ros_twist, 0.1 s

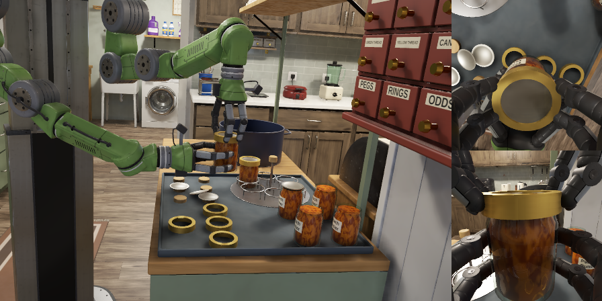R 501 360 192, 32 95 0, 95 -32 1, 60, tips 18 -41 146, 18 35 146, -18 35 146, -18 -42 146. L 499 365 254, 0 -1 -100, 98 -19 0, 54, tips 19 35 146, 18 -36 146, -18 -36 146, -18 35 146. Base. Camera 1320 -202 485, -79 55 -27, 55 83 7

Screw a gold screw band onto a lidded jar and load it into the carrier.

right_twist: {linear: {x: 0.000, y: 0.000, z: 0.000}, angular: {x: 0.00, y: 0.00, z: 0.00}}
right_gripper: {position: 0.046}
right_thumb: {thumb_x: 0.000, thumb_y: 0.000, thumb_z: 0.000}
right_index: {index_x: 0.000, index_y: 0.000, index_z: 0.000}
right_middle: {middle_x: 0.000, middle_y: 0.000, middle_z: 0.000}
right_ring: {ring_x: 0.000, ring_y: 0.000, ring_z: 0.000}
left_twist: {linear: {x: -0.002, y: -0.002, z: -0.004}, angular: {x: 0.03, y: 0.01, z: -0.09}}
left_gripper: {position: 0.039}
left_thumb: {thumb_x: 0.000, thumb_y: 0.000, thumb_z: 0.000}
left_index: {index_x: 0.000, index_y: 0.000, index_z: 0.000}
left_middle: {middle_x: 0.000, middle_y: 0.000, middle_z: 0.000}
left_ring: {ring_x: 0.000, ring_y: 0.000, ring_z: 0.000}
cmd_vel: {linear: {x: 0.000, y: 0.000}, angular: {z: 0.00}}
